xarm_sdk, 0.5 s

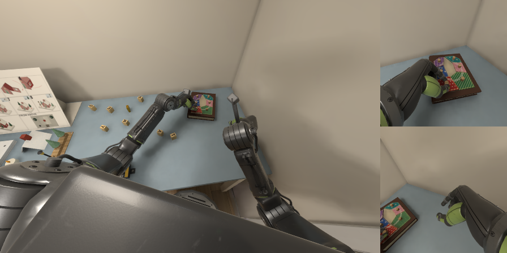R 455 -72 162, 52 33 -79, 52 -85 -1, 12, tips 15 28 124, 15 66 126, 6 44 75, -10 40 66, -21 40 59. L 577 133 59, 16 -61 -77, -97 -25 0, 2, tips 16 -34 124, 16 -57 126, 7 -45 65, -10 -43 58, -22 -41 52. Base. Camera 91 21 609, 53 16 -83, 28 -96 0
right.set_servo_cartesian([455.4, -71.5, 162.1, -179.2, -37.8, 30.8])
right.set_gripper_position(106)
right.move_thumb(15.2, 27.8, 124.4)
right.move_index(15.1, 65.6, 125.9)
right.move_middle(6.2, 43.8, 74.5)
right.move_ring(-9.7, 40.0, 66.1)
right.move_little(-21.1, 39.5, 59.0)
left.set_servo_cartesian([577.0, 133.1, 59.0, 179.9, -39.3, -75.4])
left.set_gripper_position(15)
left.move_thumb(15.8, -34.2, 124.0)
left.move_index(16.0, -57.0, 125.7)
left.move_middle(6.8, -44.8, 64.5)
left.move_ring(-9.9, -42.6, 57.8)
left.move_little(-21.7, -41.2, 52.0)
base.move(0.0, 0.0, 0.0)

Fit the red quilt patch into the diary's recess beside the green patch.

right.set_servo_cartesian([455.3, -71.6, 162.2, -179.2, -37.8, 30.8])
right.set_gripper_position(104)
right.move_thumb(14.7, 27.5, 124.4)
right.move_index(15.0, 65.4, 125.8)
right.move_middle(6.1, 43.9, 74.7)
right.move_ring(-9.8, 39.9, 66.1)
right.move_little(-20.9, 39.6, 59.1)
left.set_servo_cartesian([578.7, 132.7, 51.6, 179.9, -39.3, -75.1])
left.set_gripper_position(0)
left.move_thumb(16.4, -40.6, 122.7)
left.move_index(17.0, -51.2, 124.4)
left.move_middle(6.8, -44.8, 64.7)
left.move_ring(-9.9, -42.6, 58.0)
left.move_little(-21.3, -41.2, 52.0)
base.move(0.0, 0.1, 0.0)
